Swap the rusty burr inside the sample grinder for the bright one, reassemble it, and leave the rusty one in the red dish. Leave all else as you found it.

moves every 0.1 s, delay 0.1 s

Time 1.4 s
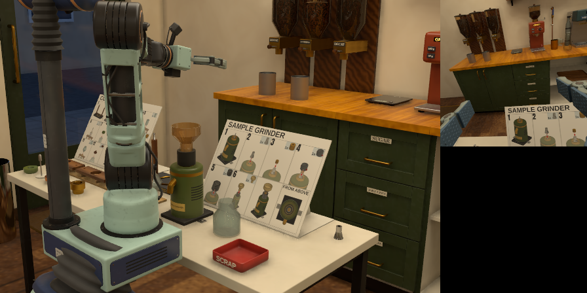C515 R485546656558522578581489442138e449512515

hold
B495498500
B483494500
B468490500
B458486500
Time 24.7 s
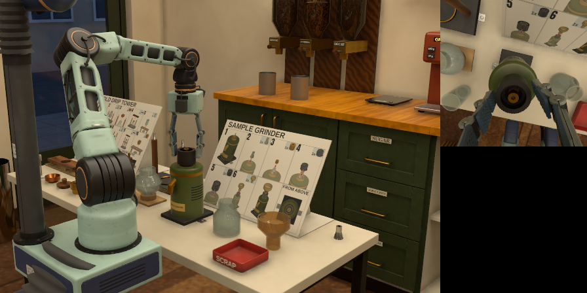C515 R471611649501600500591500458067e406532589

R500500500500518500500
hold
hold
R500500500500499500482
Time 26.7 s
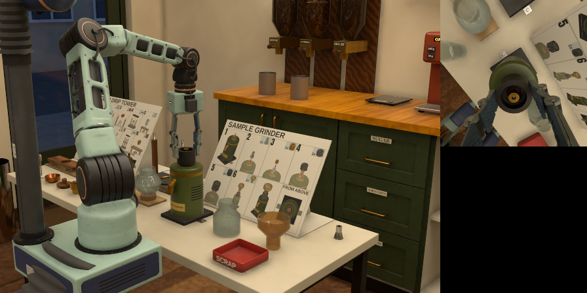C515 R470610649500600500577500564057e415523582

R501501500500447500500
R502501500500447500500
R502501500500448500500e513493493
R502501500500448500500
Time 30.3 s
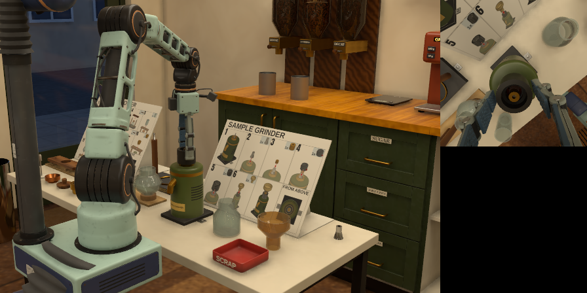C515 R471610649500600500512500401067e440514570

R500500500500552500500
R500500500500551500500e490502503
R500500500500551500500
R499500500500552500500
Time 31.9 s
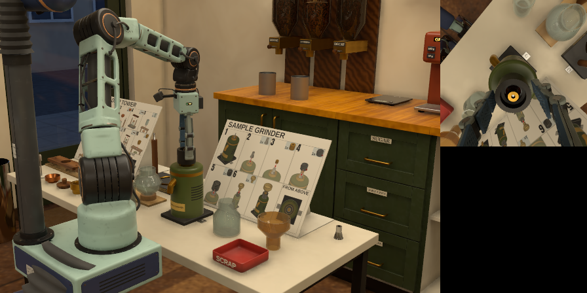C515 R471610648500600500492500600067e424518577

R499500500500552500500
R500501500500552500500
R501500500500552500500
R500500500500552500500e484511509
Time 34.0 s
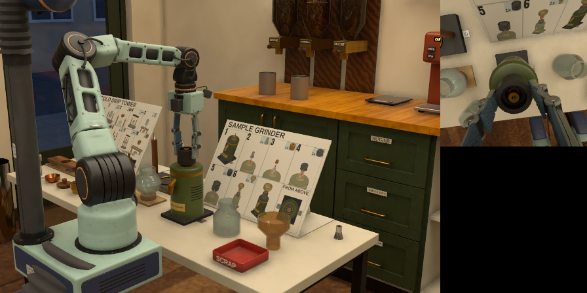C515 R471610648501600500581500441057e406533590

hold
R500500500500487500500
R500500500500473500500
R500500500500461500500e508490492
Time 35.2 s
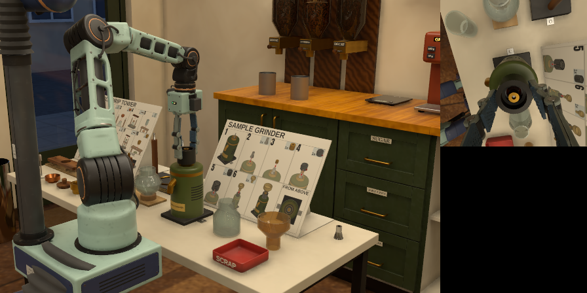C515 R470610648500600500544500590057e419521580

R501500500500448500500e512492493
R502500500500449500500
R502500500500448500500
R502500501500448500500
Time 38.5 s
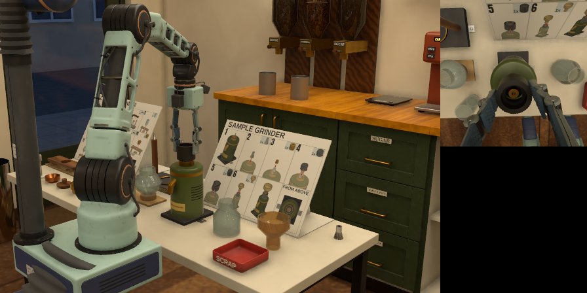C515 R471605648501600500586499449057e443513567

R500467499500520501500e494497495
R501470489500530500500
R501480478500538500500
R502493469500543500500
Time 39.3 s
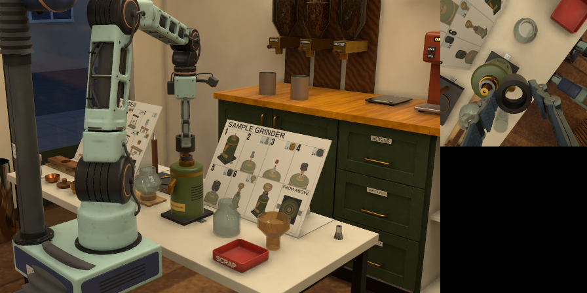C515 R472598629500600501490501401057e439507550

R502528473499548500500
R501531476499547500500
R501533479500547500500
R501534482500548500500
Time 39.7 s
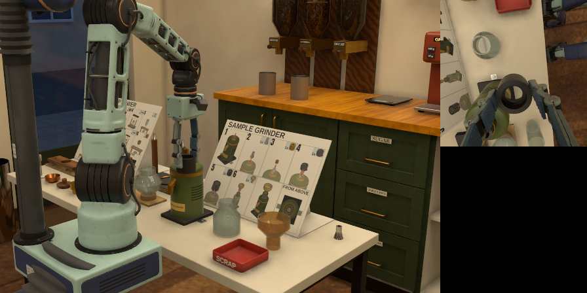C515 R473612618500600500426500433057e439506545

R501535484500547500500
R501537487500547500500
R501537489500547500500
R501540491499547500500e499505523
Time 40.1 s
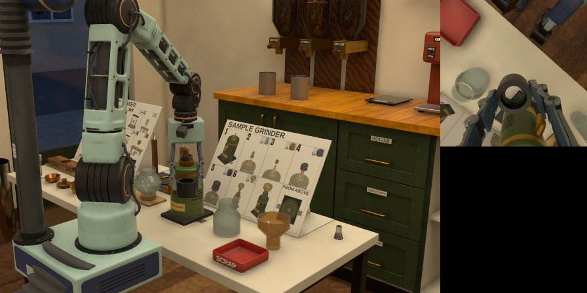C515 R473628612500600500400500498057e439507550

R500541494500543500500e498507528
R500540497500530500500
R501535498500516500500
R500527499
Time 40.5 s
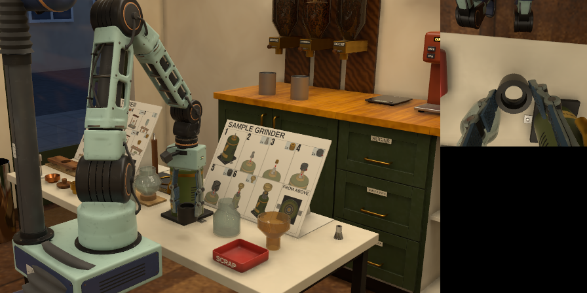C515 R474646610499600499410500544057e440511563

R500517499501501500500
R500507499
R500502500
hold
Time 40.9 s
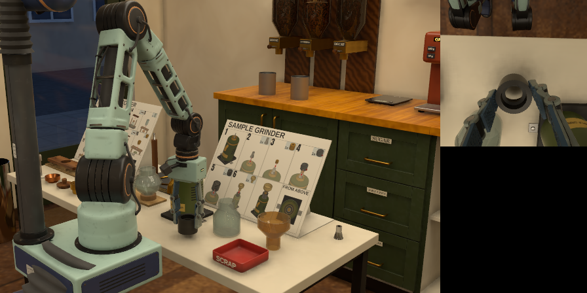C515 R474651610499600500410500545057e441512566

hold
hold
R500502500
R500504500
R500506500
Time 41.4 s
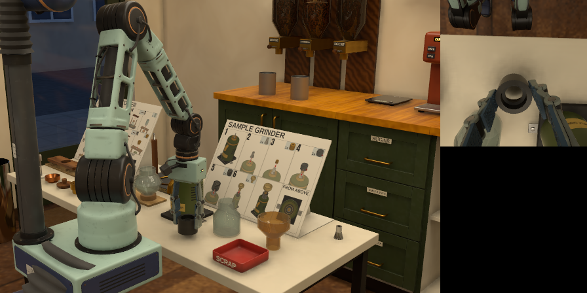C515 R473652610499600500410500544057e441513567

R500506500
R500505500
R500505500
R500505500
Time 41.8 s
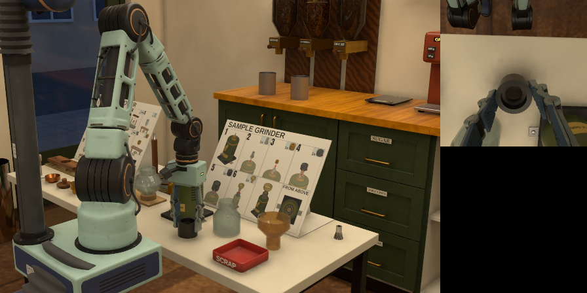C515 R473654610499600500410500544057e442514569

R500506500
R500500500
hold
hold
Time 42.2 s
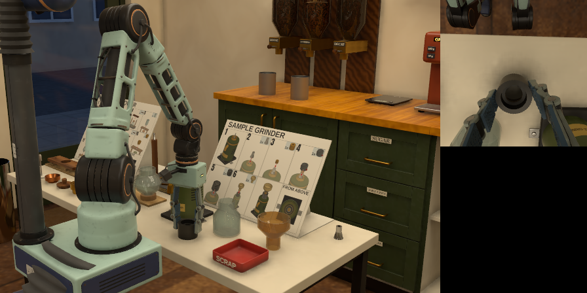C515 R473655610499600500410500544057e442514569

hold
hold
hold
R500500500500500500521
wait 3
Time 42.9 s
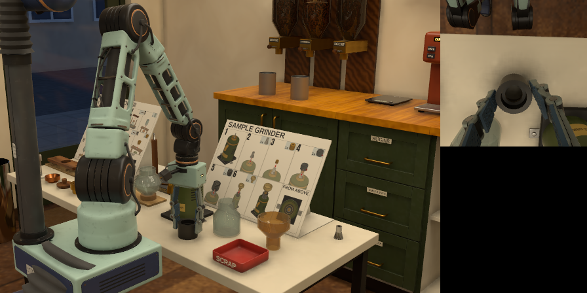C515 R473655610499600500410500544070e442514569

hold
hold
R500492500
R500482500500500500496
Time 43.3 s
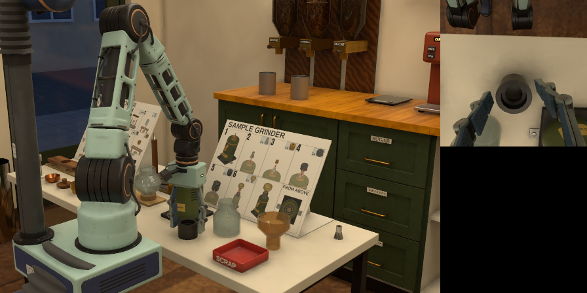C515 R473654610499600500410500544078e441513568

R500469500
R500459502500500500492
R499452504
R499450507499502500494
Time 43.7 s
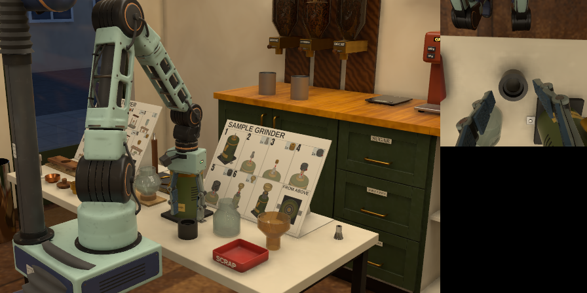C515 R473639610500600500410499544068e439508555

R499451511499510500500
R499453515499519500495
R499458517499532500500
R499464519499542500500
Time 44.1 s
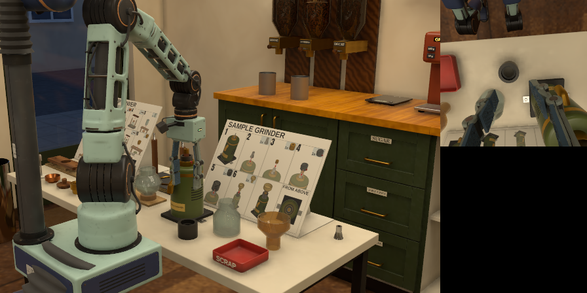C515 R473618616500600500422500562058e438506547

R499467523500547500500
R498469526500547501500
R497472529500548501500
R497477532499547500500
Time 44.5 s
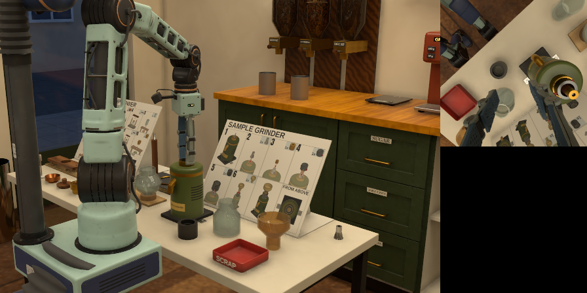C515 R472603626499600500480500598057e437507551

R497482536499547500500e492509531
R497489538500546500500e490511534
R497500536500541500500
R498510531500533500500
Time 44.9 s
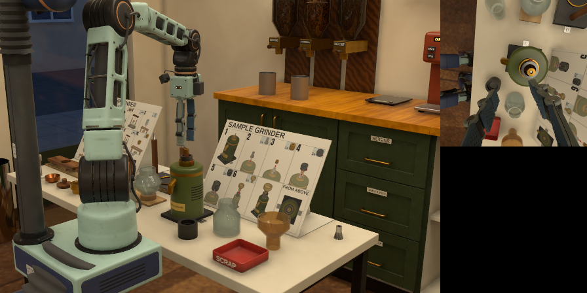C515 R471596641499600499548501588057e434512566

R499515519501519500500
R499514508501508499500
R500508501
hold
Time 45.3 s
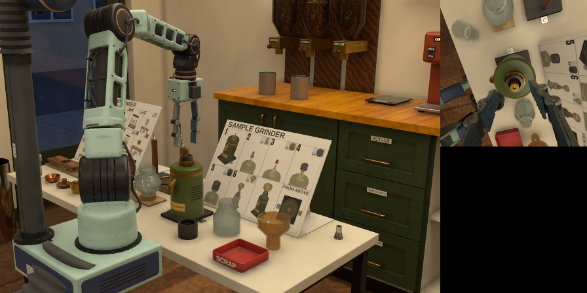C515 R470602648500600499569501573057e432514572

hold
hold
R500505501
R501511501
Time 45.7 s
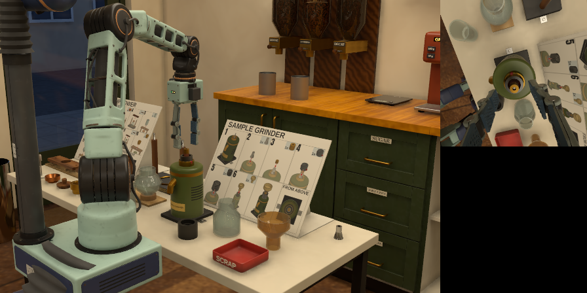C515 R470602648500600500569500573057e432514572

R501517501
R500519500
R500516500
R500510501
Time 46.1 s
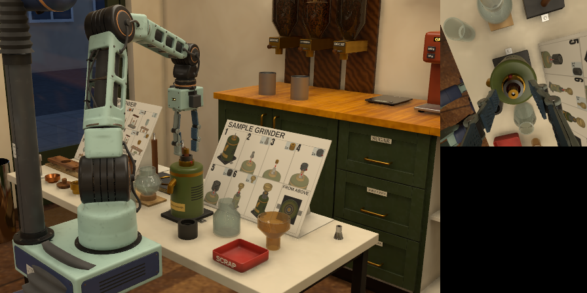C515 R471610648500600499569500573057e432515574

R500505500
hold
hold
R500500500500500500472
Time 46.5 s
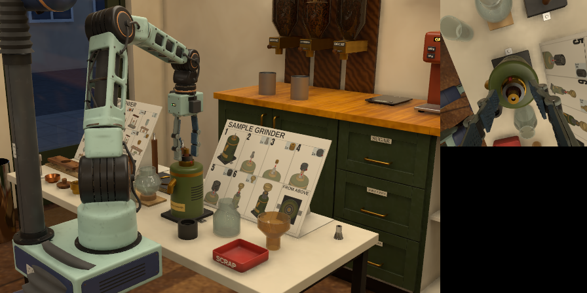C515 R471612648500600500569500573058e432516574

hold
hold
hold
hold
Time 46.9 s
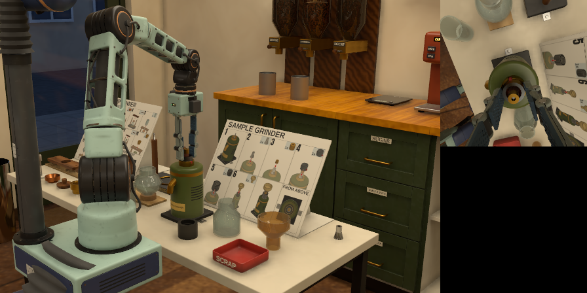C515 R471612648500600500569500573037e432516574

hold
hold
R501500500500500500504
hold
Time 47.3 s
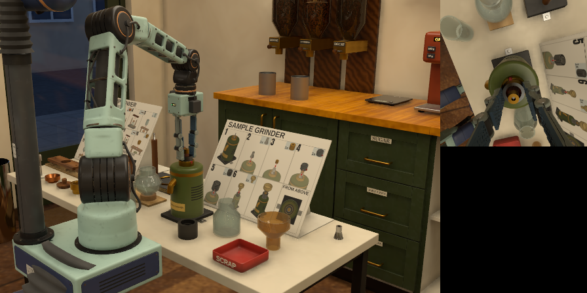C515 R471612648500600500569500573036e432516574

hold
hold
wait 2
R500493501
R499486501
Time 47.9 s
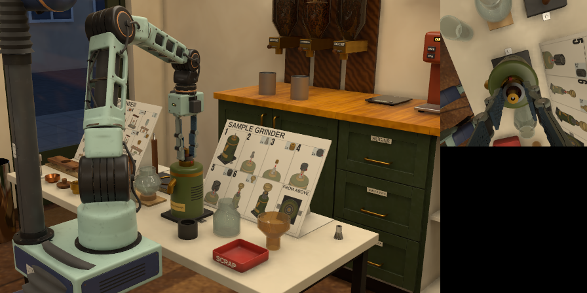C515 R471611649500600499569501573036e432516574

R500475500
R499468500
R495469500500499500500
R489476501500498500500
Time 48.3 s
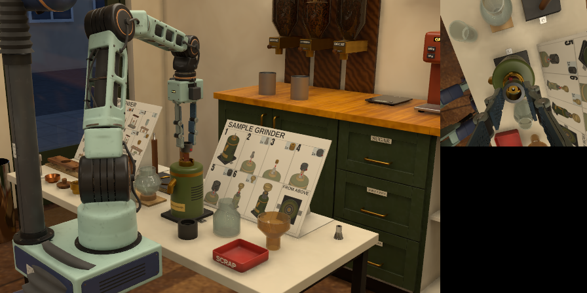C515 R470599649500600500568500573036e433514571

R474486505500495500500
R460496510500491500500
R453508510500487500500
R454519506500485500500
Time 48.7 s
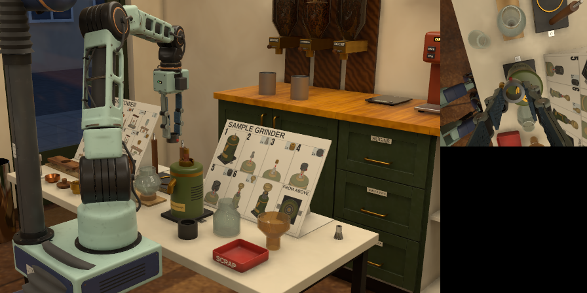C515 R455596652500600500558500581036e429513569

R460530498500484501500
R467538489500484501500
R477543481500484501500
R486544477500484500500
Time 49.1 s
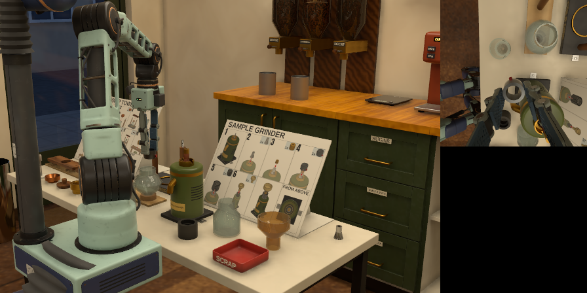C515 R440612648500600499537501593036e426512567

R492546476500484500500
R495548477500484501500e497502502
R499550481500484501500
R500550485500485500500
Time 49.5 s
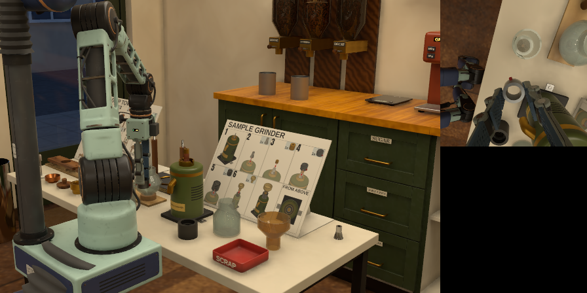C515 R438634638499600499513501599036e425513568

R501545490500490500500
R500537495500496500500
R500528498
R500518500
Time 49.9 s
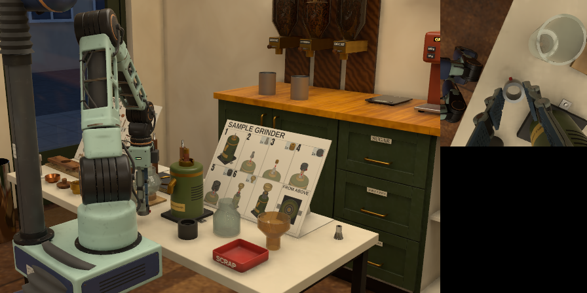C515 R438651636500600499503501600036e424518577

R500508500501500500500
hold
R500499499
hold
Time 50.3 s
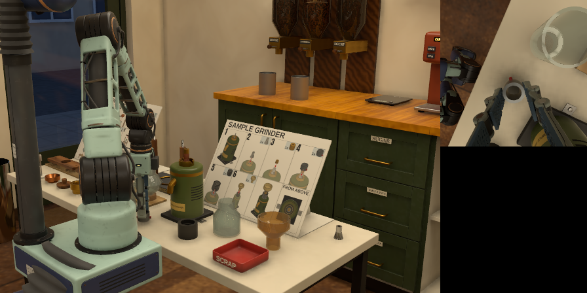C515 R438653635500600500503500600036e424519578

hold
R500502501
R500504501
R500505500
R500505499
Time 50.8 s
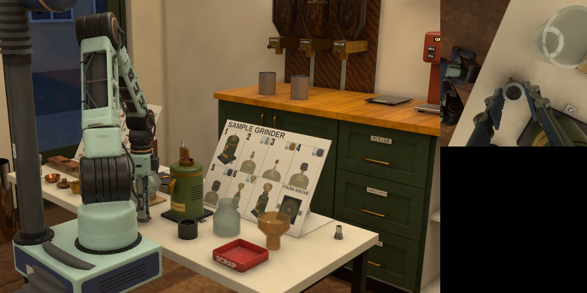C515 R438654636500600500503500600036e424519579

R500506500
R500500500
hold
hold
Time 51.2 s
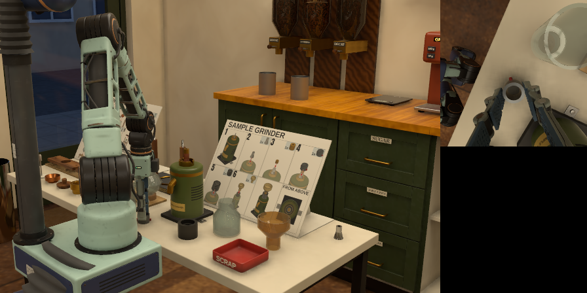C515 R438655636500600500503500600036e424519579

hold
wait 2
R500500500500500500521
hold
hold
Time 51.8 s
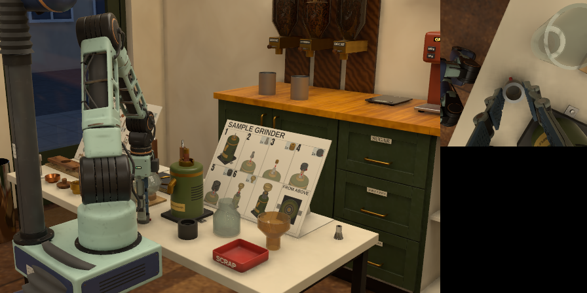C515 R438655635500600500503500600042e424519579

hold
hold
hold
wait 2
R501492500
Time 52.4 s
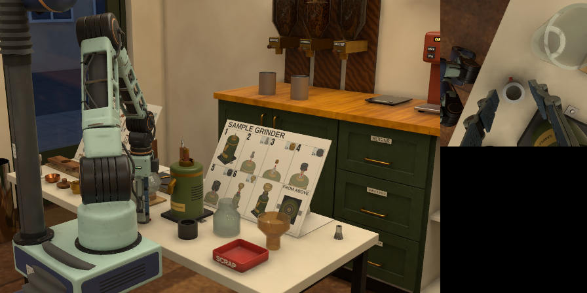C515 R438655635500600500503500600058e424519579

R501481500500500500493
R501467500
R501457501500500500486
R503451502
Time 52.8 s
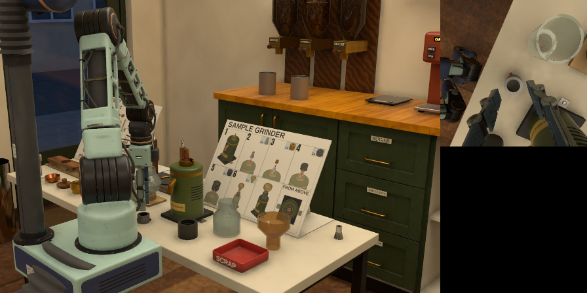C515 R438642636500600501503500600044e426514570

R506449502499502500491
R511447504499515500500
R515448506499530500497
R519452508499540500500
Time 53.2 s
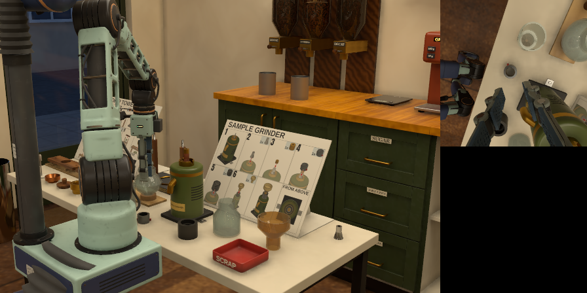C515 R443619637500600500526500597034e428510560

R524456509499546500500
R531460512499549500500
R537468515499548500500
R542480517499547500500
